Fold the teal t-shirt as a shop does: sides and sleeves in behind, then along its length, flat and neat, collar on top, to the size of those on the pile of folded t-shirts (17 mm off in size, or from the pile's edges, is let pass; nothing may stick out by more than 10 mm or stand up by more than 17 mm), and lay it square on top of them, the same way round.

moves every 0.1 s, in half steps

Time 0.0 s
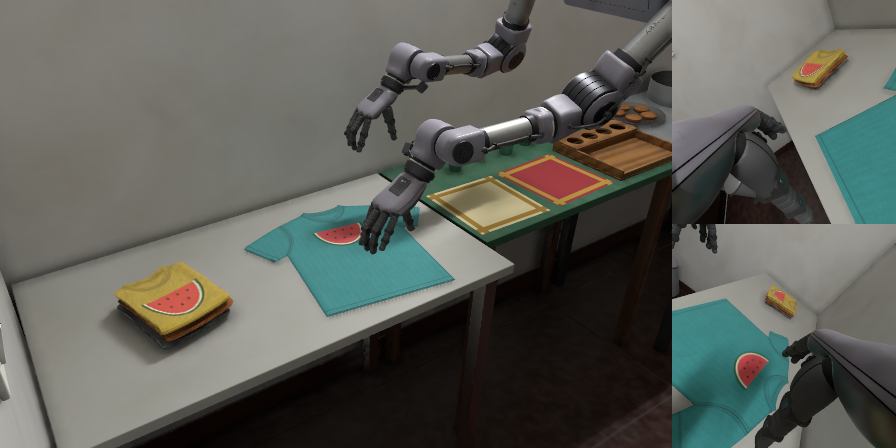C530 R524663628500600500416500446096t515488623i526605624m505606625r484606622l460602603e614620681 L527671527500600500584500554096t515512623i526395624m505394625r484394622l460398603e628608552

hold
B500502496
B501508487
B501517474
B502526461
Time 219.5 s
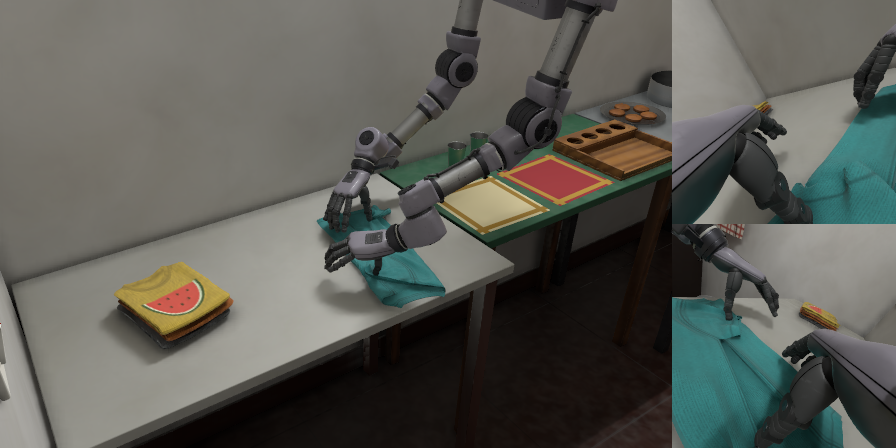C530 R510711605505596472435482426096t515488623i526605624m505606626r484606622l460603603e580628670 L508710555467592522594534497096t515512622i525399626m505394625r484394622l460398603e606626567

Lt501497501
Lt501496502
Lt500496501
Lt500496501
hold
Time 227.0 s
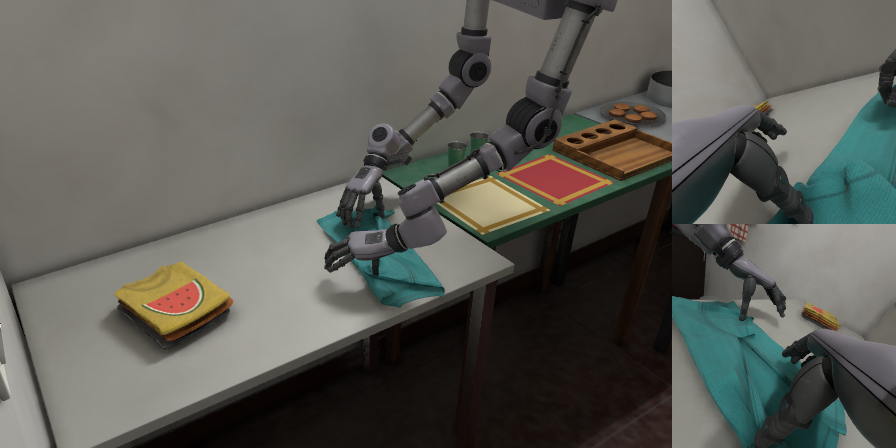C530 R518710609505596472435481426096t515488623i526605624m505606626r484606622l460603603e590629674 L508710555467592522594534497096t515513623i526398626m505394625r484394622l460398603e606626567

R493500522
R492500525
R489502523
R487502519
R485500517
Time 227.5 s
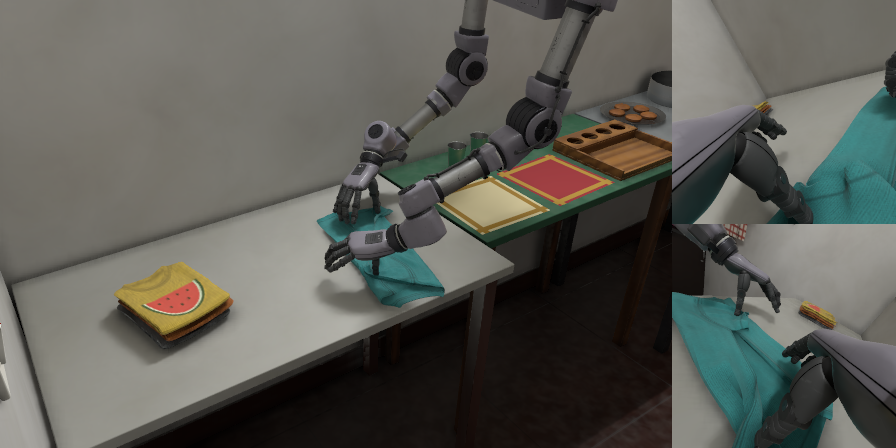C530 R516710615505596472435482426096t515488623i526605624m505606626r484606622l460603603e588629678 L508710555467592522594534497096t515513623i526398626m505394625r484394622l460398603e606626567

R483500515
R483500513
R483500509
R485502509
R484502507
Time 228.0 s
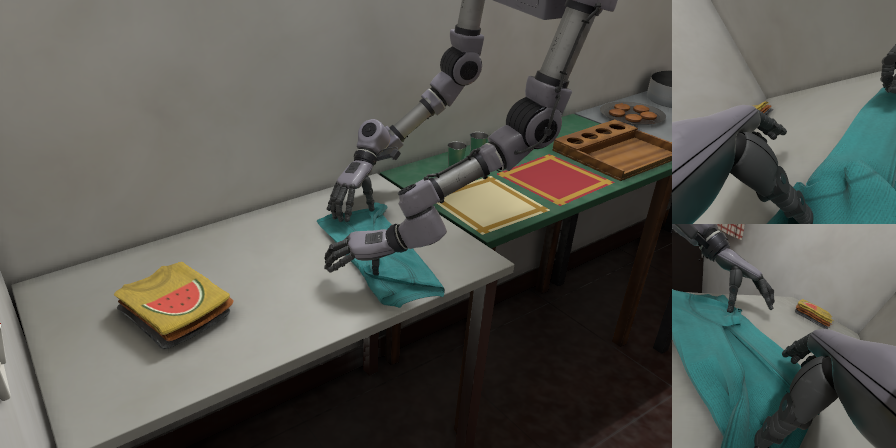C530 R512710618505596471435482426096t515488623i526605624m505606626r484606622l460603603e585629679 L508710555467592522594534497096t515513623i526398626m505394625r484394622l460398603e606626567

R482500505
R482500503
R484500501
R484500501
R484500499
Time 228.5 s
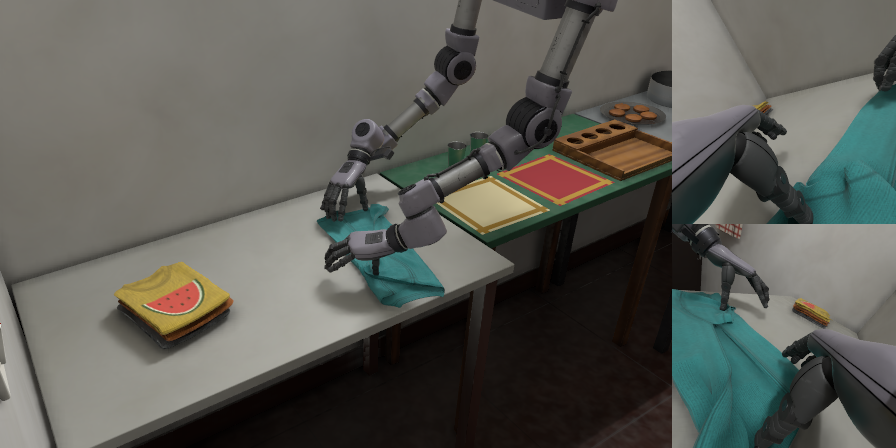C530 R507710619505596472435482426096t515488623i526605624m505606626r484606622l460603603e580628679 L508710555467592522594534497096t515513623i526398626m505394625r484394622l460398603e606626567

R486502499
R488502497
Lt500499500
hold
hold
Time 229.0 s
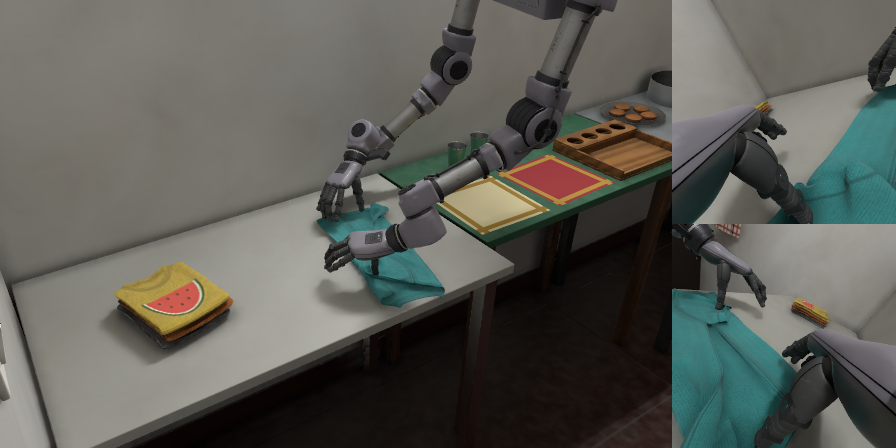C530 R505711618505596472435482426096t515488623i526605624m505606626r484606622l460603603e578628678 L508710555467592522594534497096t515512623i526398626m505394625r484394622l460398603e606626567

hold
hold
hold
hold
hold
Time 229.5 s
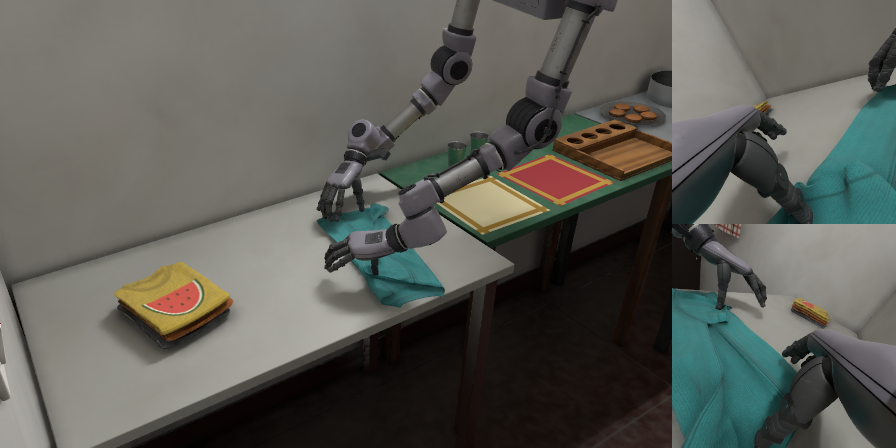C530 R505711618505596472435482426096t515488623i526605624m505606626r484606622l460603603e578628678 L508710555467592522594534497096t515512623i526398626m505394625r484394622l460398603e606626567

hold
hold
hold
hold
hold
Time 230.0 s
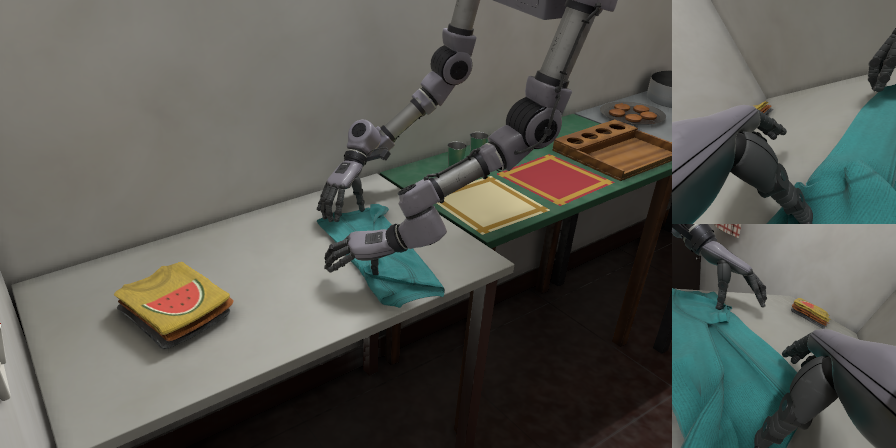C530 R505711618505596472435482426096t515488623i526605624m505606626r484606622l460603603e578628678 L508710555467592522594534497096t515512623i526398626m505394625r484394622l460398603e606626567

hold
hold
hold
hold
hold
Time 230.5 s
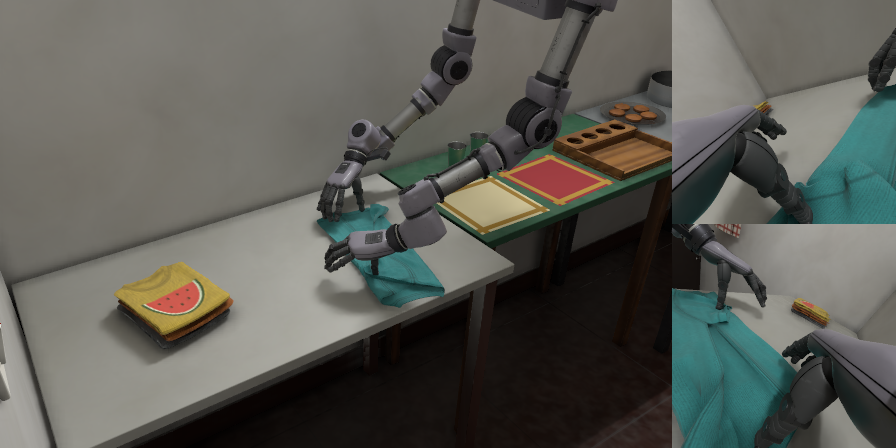C530 R505711618505596472435482426096t515488623i526605624m505606626r484606622l460603603e578628678 L508710555467592522594534497096t515512623i526398626m505394625r484394622l460398603e606626567

hold
hold
hold
hold
hold
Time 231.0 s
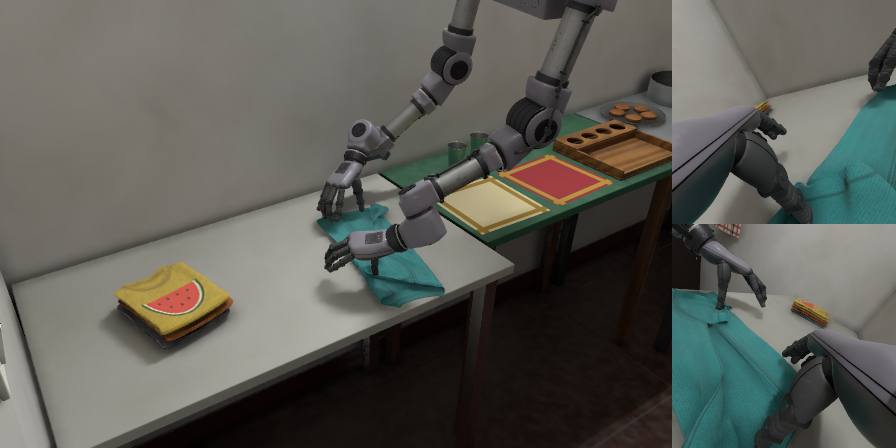C530 R505711618505596472435482426096t515488623i526605624m505606626r484606622l460603603e578628678 L508710555467592522594534497096t515512623i526398626m505394625r484394622l460398603e606626567

hold
hold
hold
hold
hold
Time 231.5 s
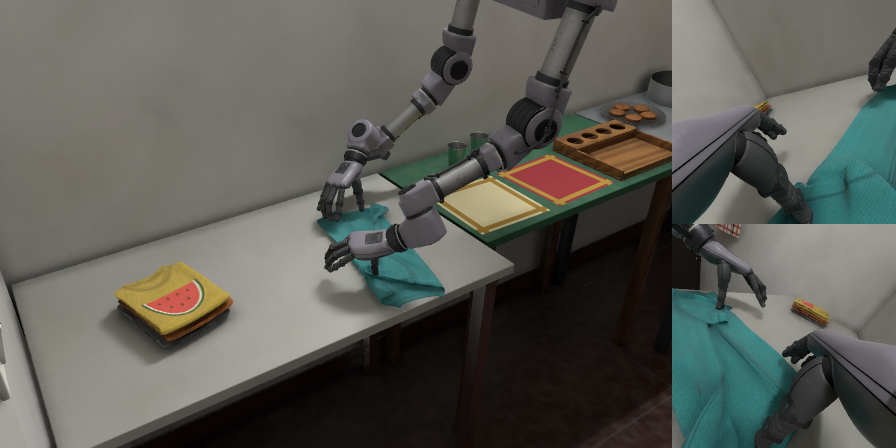C530 R505711618505596472435482426096t515488623i526605624m505606626r484606622l460603603e578628678 L508710555467592522594534497096t515512623i526398625m505394625r484394622l460398603e606626567

hold
hold
hold
hold
hold
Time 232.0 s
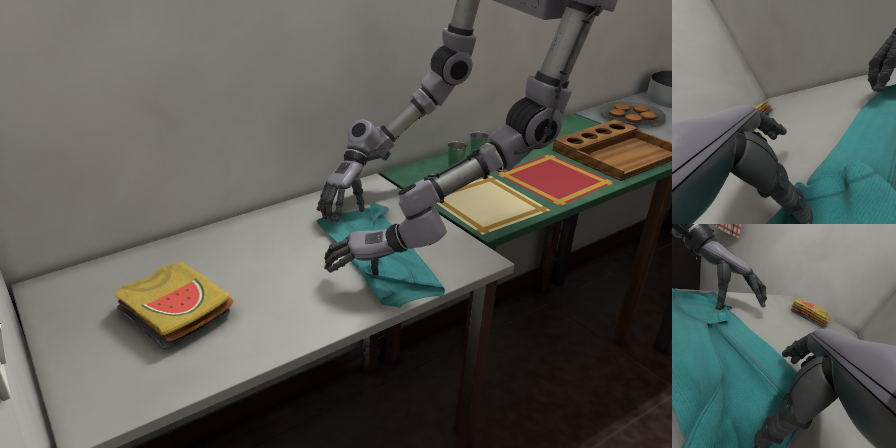C530 R505711618505596472435482426096t515488623i526605624m505606626r484606622l460603603e578628678 L508710555467592522594534497096t515512623i526398625m505394625r484394622l460398603e606626567

hold
hold
hold
hold
hold
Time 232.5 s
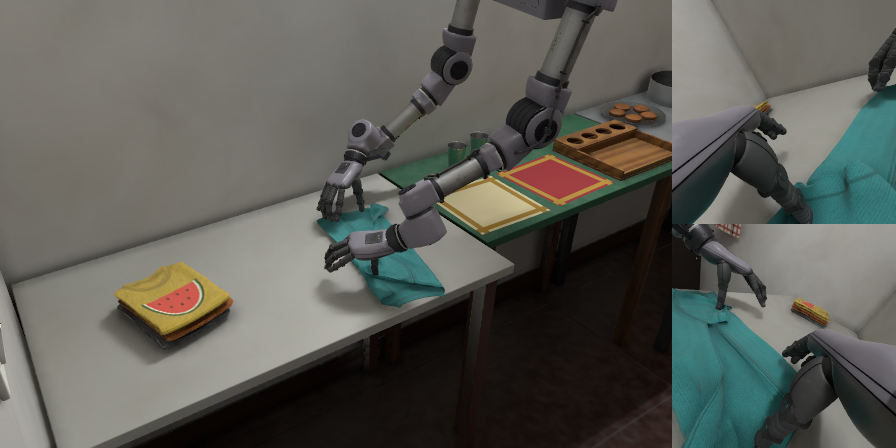C530 R505711618505596472435482426096t515488623i526605624m505606626r484606622l460603603e578628678 L508710555467592522594534497096t515512623i526398625m505394625r484394622l460398603e606626567

hold
hold
hold
hold
hold
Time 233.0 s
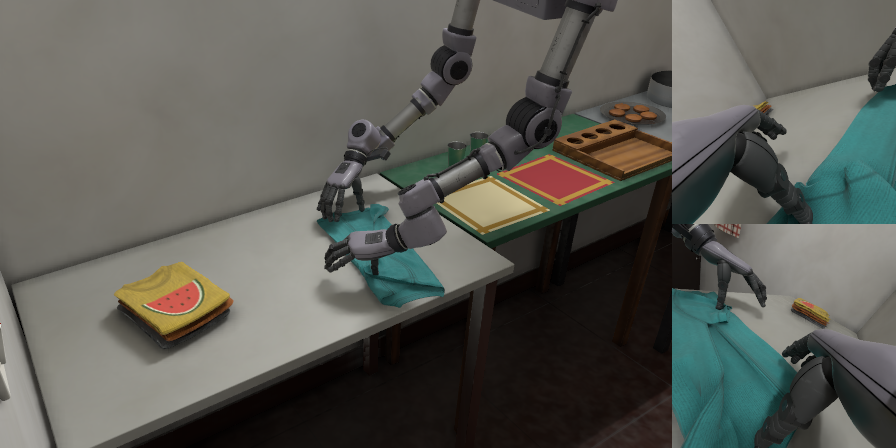C530 R505711618505596472435482426096t515488623i526605624m505606626r484606622l460603603e578628678 L508710555467592522594534497096t515512623i526398625m505394625r484394622l460398603e606626567

hold
hold
hold
hold
hold
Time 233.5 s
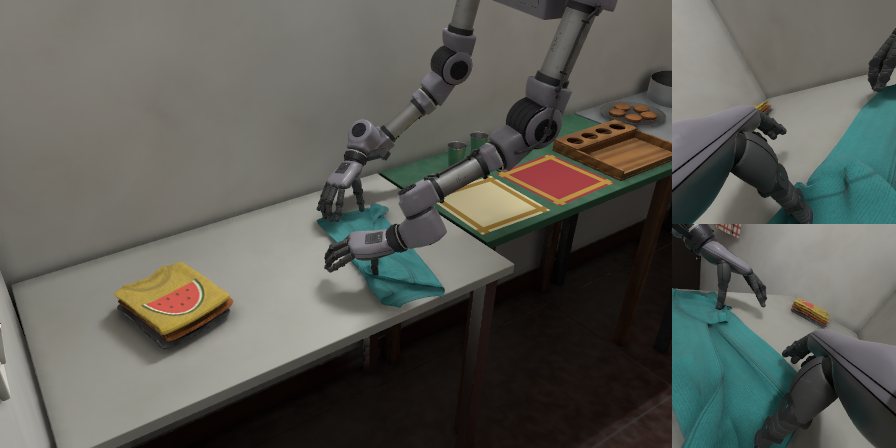C530 R505711618505596472435482426096t515488623i526605624m505606626r484606622l460603603e578628678 L508710555467592522594534497096t515512623i526397625m505394625r484394622l460398603e606626567

hold
hold
hold
hold
hold
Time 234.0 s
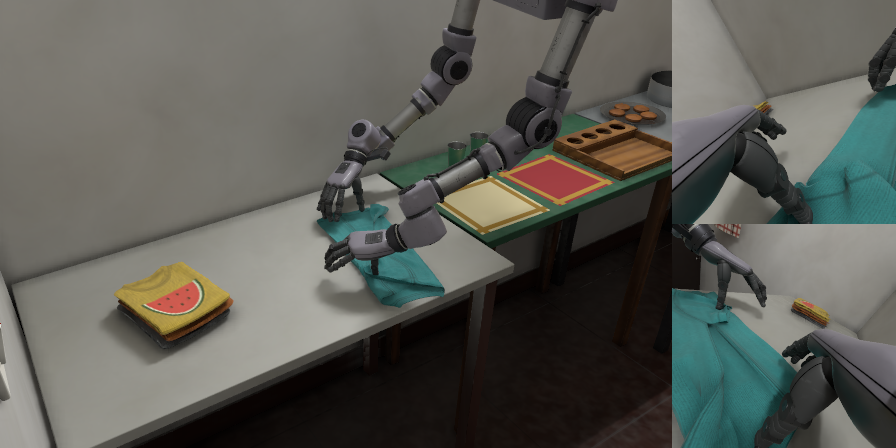C530 R505711618505596472435482426096t515488623i526605624m505606626r484606622l460603603e578628678 L508710555467592522594534497096t515512623i526397625m505394625r484394622l460398603e606626567

hold
hold
hold
hold
hold
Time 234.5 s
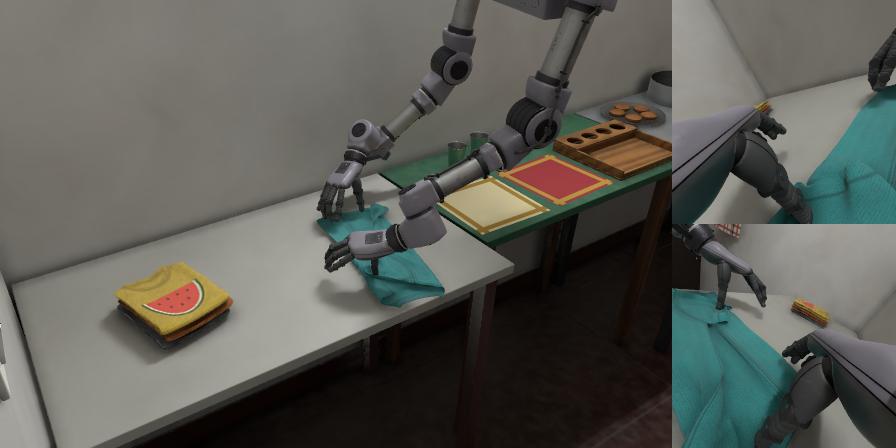C530 R505711618505596472435482426096t515488623i526605624m505606626r484606622l460603603e578628678 L508710555467592522594534497096t515512623i526397625m505394625r484394622l460398603e606626567

hold
hold
hold
hold
hold
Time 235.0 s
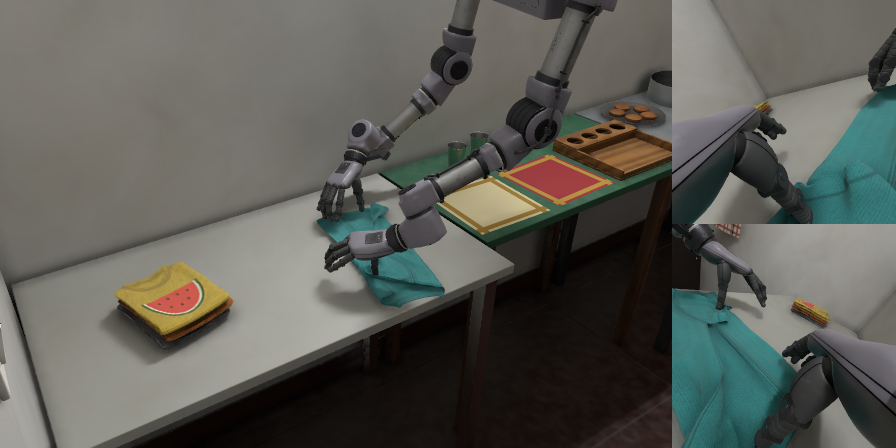C530 R505711618505596472435482426096t515488623i526605624m505606626r484606622l460603603e578628678 L508710555467592522594534497096t515512623i526397625m505394625r484394622l460398603e606626567

hold
hold
hold
hold
hold
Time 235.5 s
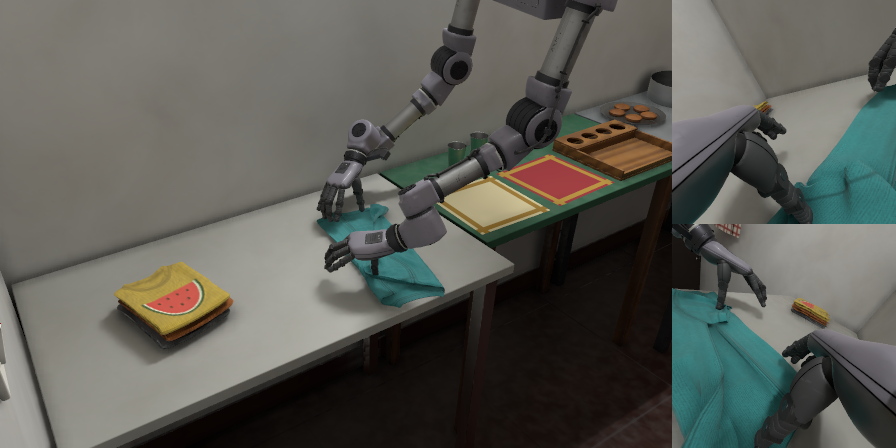C530 R505711618505596472435482426096t515488623i526605624m505606626r484606622l460603603e578628678 L508710555467592522594534497096t515512623i526397625m505394625r484394622l460398603e606626567

hold
hold
hold
hold
hold
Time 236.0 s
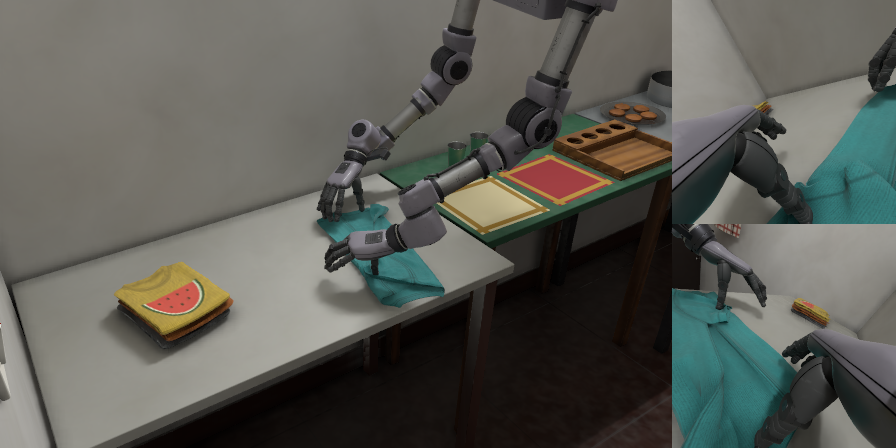C530 R505711618505596472435482426096t515488623i526605624m505606626r484606622l460603603e578628678 L508710555467592522594534497096t515512623i526396625m505394625r484394622l460398603e606626567

hold
hold
hold
hold
hold
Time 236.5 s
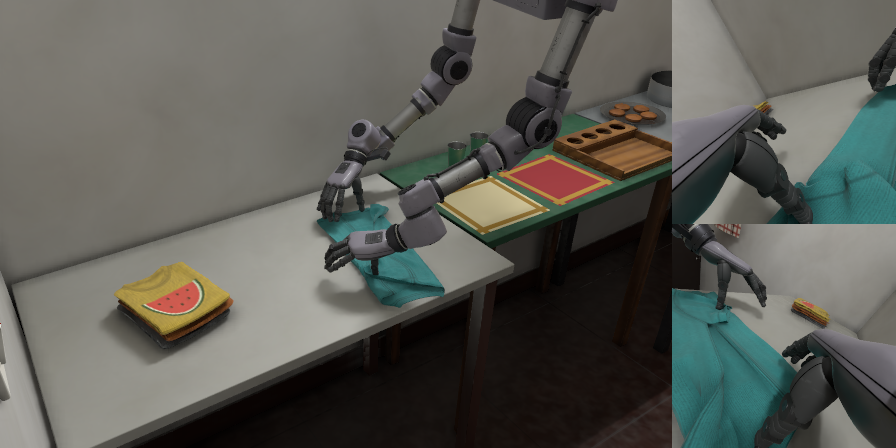C530 R505711618505596472435482426096t515488623i526605624m505606626r484606622l460603603e578628678 L508710555467592522594534497096t515512623i526396625m505394625r484394622l460398603e606626567

hold
hold
hold
hold
hold
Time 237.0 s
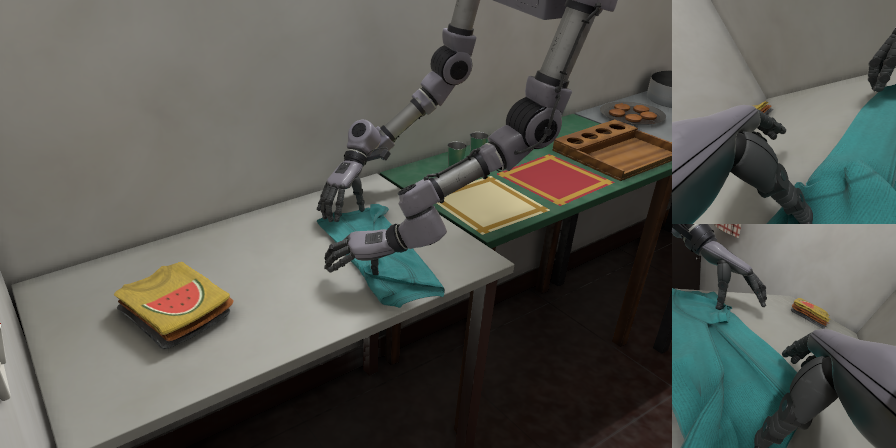C530 R505711618505596472435482426096t515488623i526605624m505606626r484606622l460603603e578628678 L508710555467592522594534497096t515512623i526396625m505394625r484394622l460398603e606626567

hold
hold
hold
hold
hold
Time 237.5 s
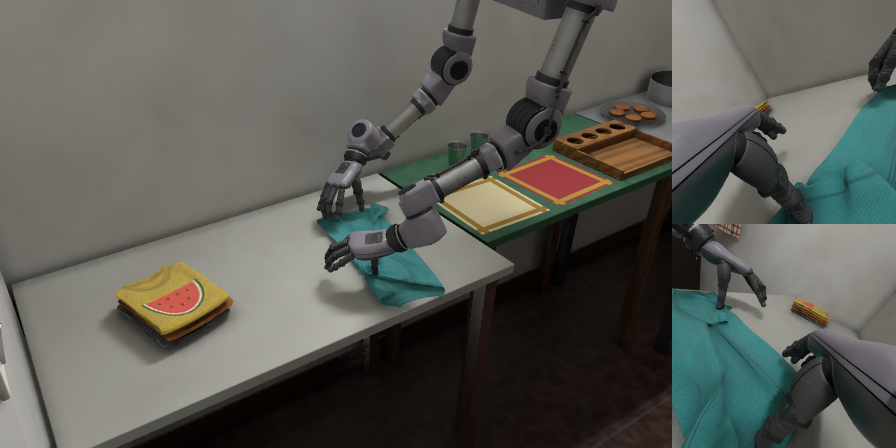C530 R505711618505596472435482426096t515488623i526605624m505606626r484606622l460603603e578628678 L508710555467592522594534497096t515512623i526396625m505394625r484394622l460398603e606626567

hold
hold
hold
hold
hold
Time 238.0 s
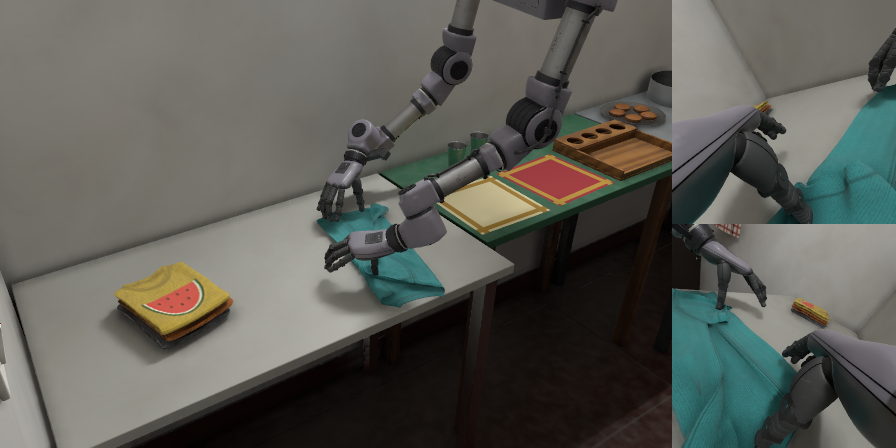C530 R505711618505596472435482426096t515488623i526605624m505606626r484606622l460603603e578628678 L508710555467592522594534497096t515512623i526396625m505394625r484394622l460398603e606626567

hold
hold
R502490500498500502500t500507501i500496501m500498500r500497500l500498501
R506480502496502504500t500510501i499492501m500494500r501494500l501496502
R508474501t500512501i499490501m500491500r501491500l501493503
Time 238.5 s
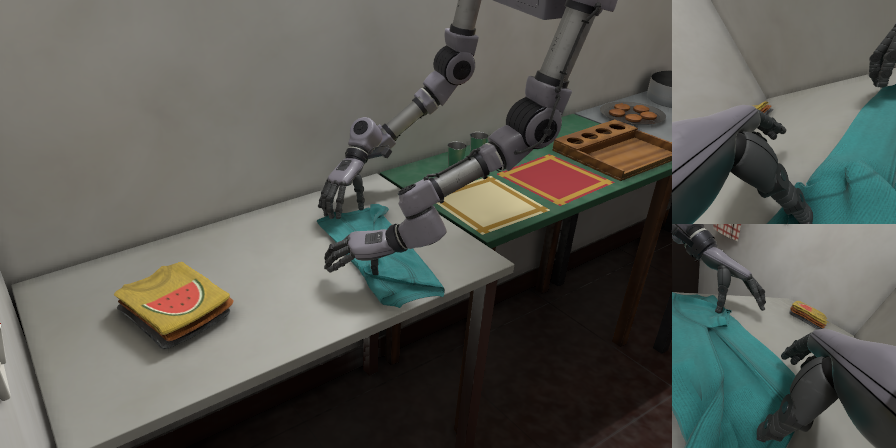C530 R506708618503595470435479427089t516496624i525599626m505602626r484602622l461599604e580628679 L508710555467592522594534497096t515512623i526396625m505394625r484394622l460398603e606626567

R510476501496502502500t499511500i499490500m500490500r501490500l502493503
R510476501494502504500t499506500i499490500m500489500r501489500
R516482503494502504500t500506500i500497500m500489500r501490500l501495502
R520488503492502507500i500497500m500495500r500495500l501494503
R522492503490502507500t500503500i500501500m500501500r500497500l501494502
